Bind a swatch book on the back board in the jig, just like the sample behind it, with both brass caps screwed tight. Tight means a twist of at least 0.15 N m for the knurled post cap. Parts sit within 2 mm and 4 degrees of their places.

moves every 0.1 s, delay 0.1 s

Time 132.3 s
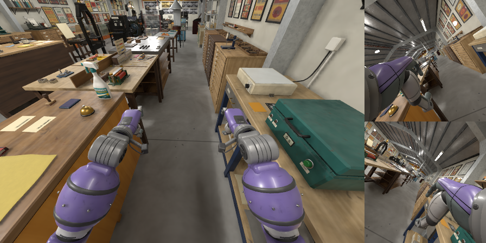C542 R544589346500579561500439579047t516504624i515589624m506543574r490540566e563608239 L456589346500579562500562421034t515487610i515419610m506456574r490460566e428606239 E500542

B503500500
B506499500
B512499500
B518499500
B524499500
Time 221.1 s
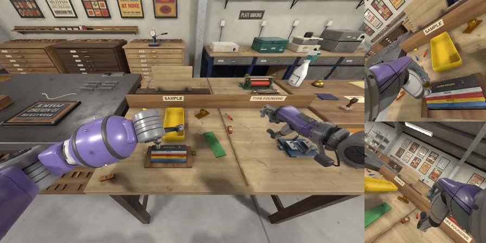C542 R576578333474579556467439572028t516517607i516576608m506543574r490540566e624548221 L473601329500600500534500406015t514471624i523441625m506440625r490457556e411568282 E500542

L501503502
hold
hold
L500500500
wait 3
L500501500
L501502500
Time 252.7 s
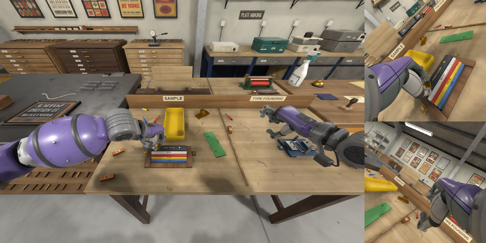C542 R576578333474579556467439572028t516517607i516576608m506543574r490540566e624547221 L474605329499600499447499415016t515470624i524439625m506440625r490460560e396559273 E500542

L501500499500543500500t501487496i499508497
L501500499499543500500r500499498
L501500498499542499500m500506497
L500500498499542499500i499508498r500499499
L500500498500542500500
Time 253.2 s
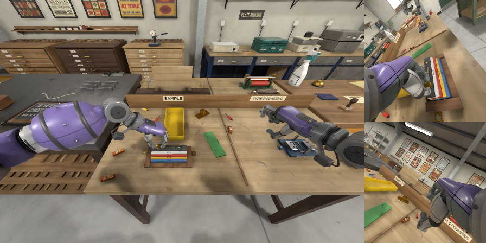C542 R576578333474579556467439572028t516517607i516576608m506543574r490540566e624548221 L474605329499600499402499479015t515470624i524439625m506441625r490458557e396554275 E500542

L500500498500543500500e524500522
L499500498499543500500
L499501499499542500500
L499501499500542500500
L499501499500542500500
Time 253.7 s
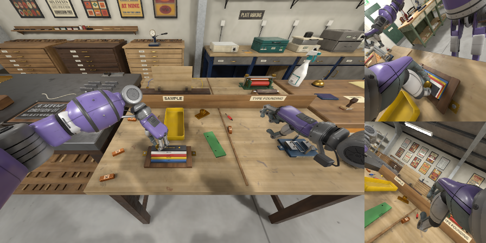C542 R576578333474579556467439572028t516517607i516576608m506543574r490540566e624548221 L474605328500600499417500555015t514470624i524440625m506440625r490458556e410555287 E500542

L499501499500538500500e530493518
L499500499500530501500t503488497i498506498r500499499
L499500500500519501500t503486497i498506498
L499500500t503486496
Lt502490497i499505498m500503499
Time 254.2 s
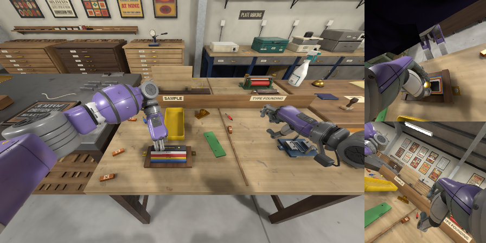C542 R576578333474579556467439572028t516517607i516576608m506543574r490540566e624548221 L474605328499600499457500590015t515471624i523440625m506441625r490457556e424553295 E500542

L499500499500500500500t501489497i499506498
Lt501487497m499504499
Lt501486496i499507498m499505498
L500500500500499500500t501494498i500503499m500502499
L500500500500498500500t500501500i500499500m501500500
L500500499500491500500t500501500m501499500
L500500499500480500500t500501500i500498500m500498500
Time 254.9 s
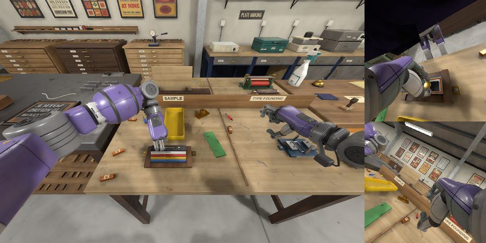C542 R576578333474579556467439572028t516517607i516576608m506543574r490540566e624548221 L474605328499600499457500590017t515472624i524439625m506441625r490457555e424553295 E500542

L499500500501469500500t501501500i500497500m500497500
L500499500501459501500t501502500i500496500m500496500e465503481
L500499500500453500500t501503500
L501499500501452500500t500502500i500497500m500497500r500501501
L501500500501451500500t500499500m500496500r500501505e465498473
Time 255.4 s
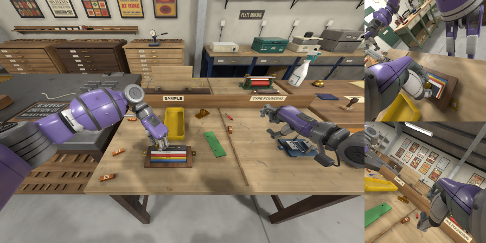C542 R576578333474579556467439572028t516517607i516576608m506543574r490540566e624547221 L474605328499600499412499547025t515475624i524435625m507436625r490457555e409555287 E500542

L501499501501451499500i500498500r500503506
L500499501501452499500r500502507
L500500501501453499500r500501505
L500500500501455499500r500500504
L500500500500454500500
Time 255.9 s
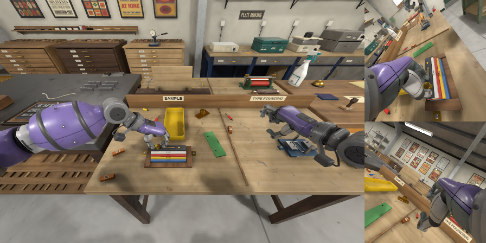C542 R576578333474579556467439572028t516517607i516576608m506543574r490540566e624547221 L474605329499600500409499459027t515474624i524432625m507432625r490460564e394553274 E500542

L500500501500453500500
L500500501501452500500
L500500501501451500500
L500500501501451500500
L500501500501455501500
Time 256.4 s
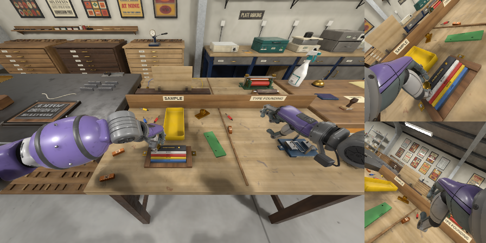C542 R576578333474579556467439572028t516517607i516576608m506543574r490540566e624548221 L474605328500600499473499404027t515474624i524432625m507432625r490460566e398559275 E500542

L499500500500465501500
L499500500500477501500
L500500500500489501500
hold
hold
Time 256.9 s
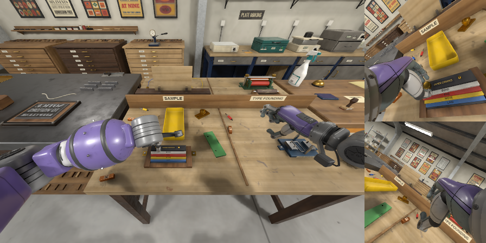C542 R576578333474579556467439572028t516517607i516576608m506543574r490540566e624548221 L474605328500600500529500404027t515474624i524432625m507432625r490460566e409567281 E500542

L499501500t500498500i500502500m500502500
Lt500495500i500505500m500505500
L499501500
Lt500496500i500505500m500505500
Lt500501500i500505500m500505500
Li500505500m499500500
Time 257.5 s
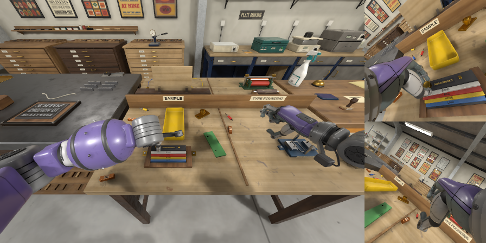C542 R576578333474579556467439572028t516517607i516576608m506543574r490540566e624548221 L473605328499600500529500404019t515471624i524437625m507437625r490460566e409567281 E500542

L500500500500503500500t500496499i500501499m500502499
L500500499500508500500t500490498i499502499m500503498r500500498
L500500499499516500500t500489497i499503498m500504498r500500497
L500500500499524499500t500491498
L500500500500532499500t500491498i499505499m500505499r500500497e475485486
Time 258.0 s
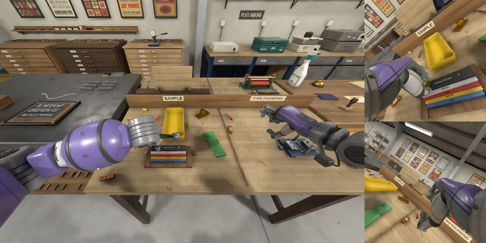C542 R576578333474579556467439572028t516517607i516576608m506543574r490540566e624548221 L473605328499600499516499401016t516469624i524438625m506438625r490460564e406565279 E500542

L500500500500539499500t500490497m500506498r500500497
L500500500500541499500t500488497i499506498
L501500500500542499500i499507498r500499497
L501500500500542499500
L501500500500541499500i499506498r500499497
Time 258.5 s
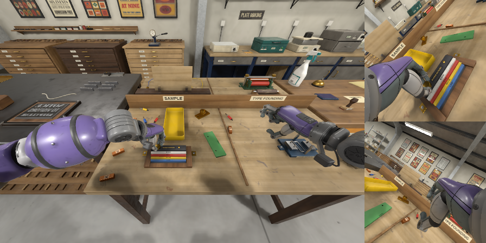C542 R576578333474579556467439572028t516517607i516576608m506543574r490540566e624547221 L474605328499600499447499415016t516469624i523439625m507438625r490459560e394557272 E500542

L500500500500542500500
L500500500500542500500
L501500499499542499500t499488496r500499499
L500500499499542499500
L500500499500543500500
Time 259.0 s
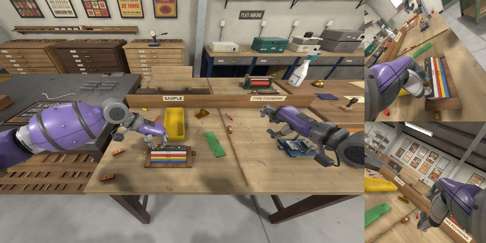C542 R576578333474579556467439572028t516517607i516576608m506543574r490540566e624548221 L473605328499600499403499477016t516469624i523439625m506439625r490458557e396554276 E500542

L500500499500543500500
L500500499500542500500e529498524
L500500499500543500500
L500500499500542500500
L500500499500541500500
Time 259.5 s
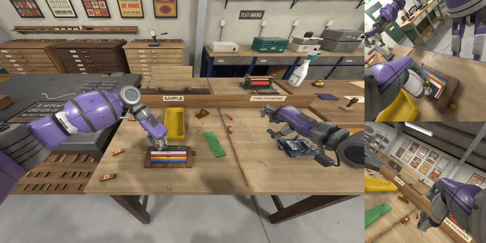C542 R576578333474579556467439572028t516517607i516576608m506543574r490540566e624548221 L473605328500600500416500554015t517469624i523439625m506439625r490457556e410555287 E500542

L500500499500534500500
L500501500500525501500t495488496i500504499e521493511
L500501500500514501500
hold
Lt493489497i500501500m500506498
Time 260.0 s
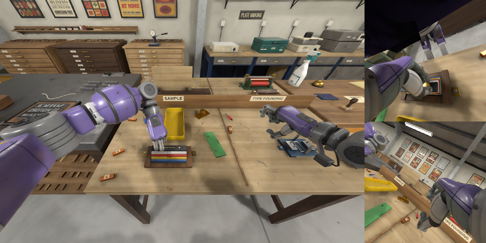C542 R576578333474579556467439572028t516517607i516576608m506543574r490540566e624548221 L473605328500600499456501590013t519469624i523442624m506439625r490457556e423552295 E500542

hold
Lt495492498m500505498
L501501501501499500500t498497499m500502499
L501501501501496500500t500500499i500499500m500499500
L501501500501487501500t500501500m500499500
L501501500500476501500t499502500i500498500m500498500
L501500500500462500500t499502500i500497500m500497500
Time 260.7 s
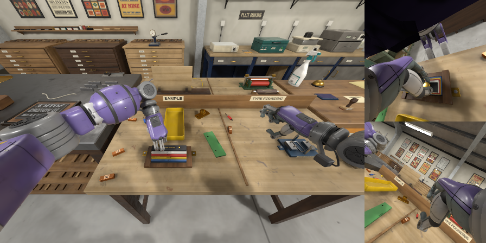C542 R576578333474579556467439572028t516517607i516576608m506543574r490540566e624548221 L473605328500600499449500586016t519470624i524441625m506437625r490457556e421553294 E500542

L500499500501452500500t499504500i500493500m500495500r500501501e459503476
L500500500501447500500t497505500i500492500m500495500r500501505
L500500500500448500500t497503500i500494501r500502506
L500500501500449500500t498501500r500502506
L499501501501450500500i500499500r500501505e472493476
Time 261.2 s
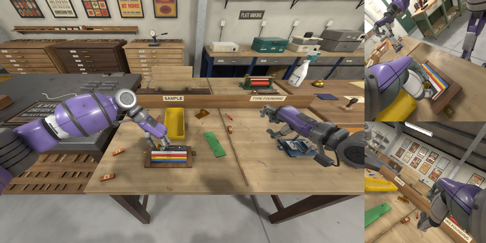C542 R576578333474579556467439572028t516517607i516576608m506543574r490540566e624547221 L474605328499600499401499517029t516476624i524433625m507431625r490459561e403555282 E500542

L499501500501459499500t499499500i500499500
L500500499501470499500
L501500500501484499500t499500500
L500500500500494500500
L500500500
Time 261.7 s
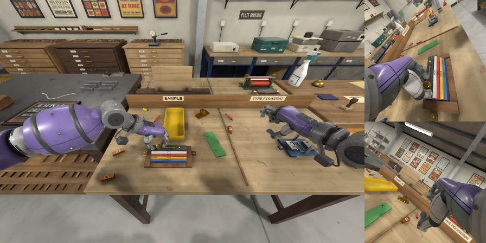C542 R576578333474579556467439572028t516517607i516576608m506543574r490540566e624547221 L474605328500600500412500453029t515475624i524431625m507431625r490460565e393553273 E500542

L500500500500500500500
Lt500499500i500502500m500502500r500500501
L500501500t500496500i500505500m500505500
L501503501i500505500m500505500
Lt500496500i500505500m500505500
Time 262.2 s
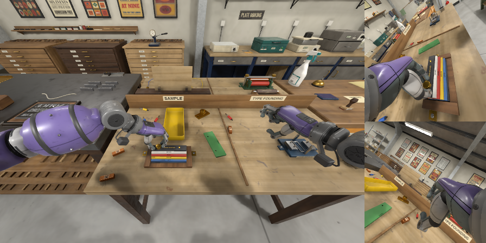C542 R576578333474579556467439572028t516517607i516576608m506543574r490540566e624548221 L474605328500600500412500452024t515473624i524434625m507434625r490460566e393553273 E500542

Lt500496500i500505500m500505500
L499502500500500500500i500505500m500505500
Lt500501500i500506500m500501500
Lt500495499i499503499m500503499
Lt502480494i498509497m499510496r500500498
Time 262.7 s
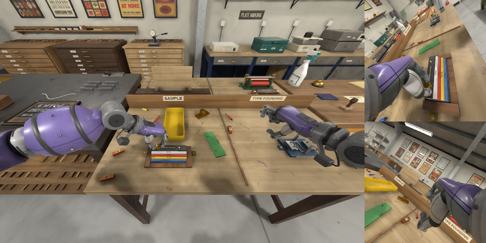C542 R576578333474579556467439572028t516517607i516576608m506543574r490540566e624548221 L474606329501600500412501452017t515471624i524439626m507439626r490460566e393553273 E500542

Lt503467486i497515493m499516492r500500497
Lt504463483i497518492m499518491
Li497519492r500500497
L499501500m498519491r500500497
Li496518493
Lr500499497
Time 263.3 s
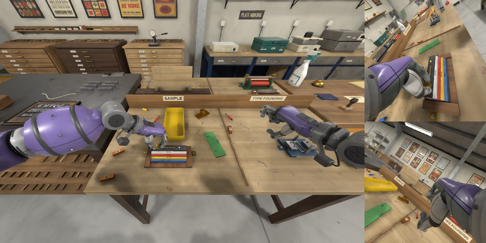C542 R576578333474579556467439572028t516517607i516576608m506543574r490540566e624548221 L474606329500600500412500452013t516469624i525441625m506440625r490460561e393553273 E500542

Lt502471488i496514495m500514493
L499500501t501489497i499506498m501505498r501500500
L499498501t500501500i501500500m501499500r500501502
Lt500501500i501499500m501499500
Lt500501500i500499500m500499500
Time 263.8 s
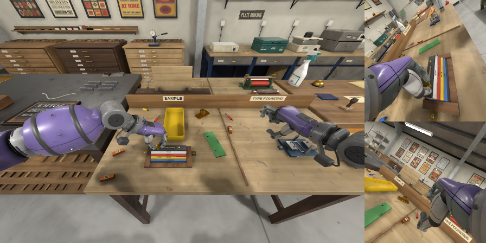C542 R576578333474579556467439572028t516517607i516576608m506543574r490540566e624548221 L473605329500600500412500452017t516471624i525439626m505438626r490460561e393553273 E500542

Lt501501499i500498499m500498499
Lt500504499i500495499m500495499
Lt500506500i499492500m501493500r500500503
Lt499504500i499494500m501495500r500500504
Lt499496501i499504500m501504500r500500504
L501502500t499495501i499504500m501505500
